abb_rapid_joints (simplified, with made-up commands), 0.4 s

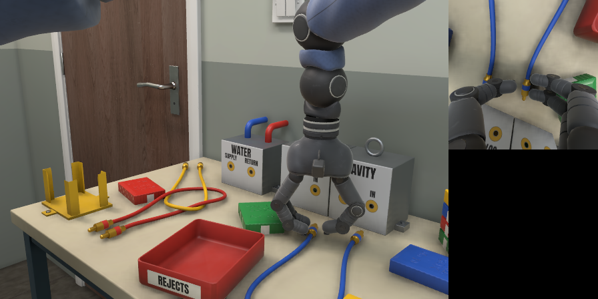R joints 112 49 -124 114 -69 6 45, 689 -321 14, 0 0 -100, -29 96 -1, 22, tips 0 -23 158, 15 21 160, -15 21 160. Torso joints 610. Camera -4 -586 362, 80 54 -26, 56 -83 0
MoveAbsJ [112.5,48.6,-124.4,114.3,-68.8,5.8,45.4], v10, fine, tool0;
g_MoveTo 21.8;
Set_thumb [0.0,-23.0,158.2];
Set_index [15.2,21.2,160.1];
Set_middle [-15.2,21.3,160.1];
Set_torso [610.3];

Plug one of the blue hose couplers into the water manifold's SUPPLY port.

MoveAbsJ [111.5,49.3,-124.7,113.6,-68.3,5.1,44.9], v50, fine, tool0;
g_MoveTo 21.9;
Set_thumb [0.0,-23.1,158.2];
Set_index [15.2,21.4,160.0];
Set_middle [-15.2,21.4,160.0];
